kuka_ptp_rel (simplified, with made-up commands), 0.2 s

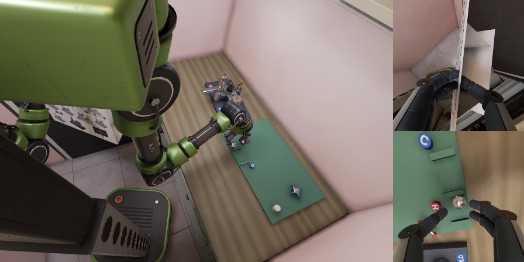R joints 52 -7 115 -14 -70 -159, 308 -549 912, 0 0 -100, -30 95 0, 39, tips 0 -29 145, 12 28 146, -12 27 146. L joints -8 -4 142 -5 -103 160, 406 223 1072, -4 29 -96, 94 -32 -13, 0, tips 0 7 144, 12 -6 146, -12 -7 146. Torso joints 702. Base. Camera -175 -321 1671, 56 -4 -82, 5 -100 8

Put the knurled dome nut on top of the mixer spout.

R: PTP_REL {A1 0.05, A2 -0.12, A3 -0.26, A4 0.01, A5 0.38, A6 0.03}
R: GRIP(39.7)
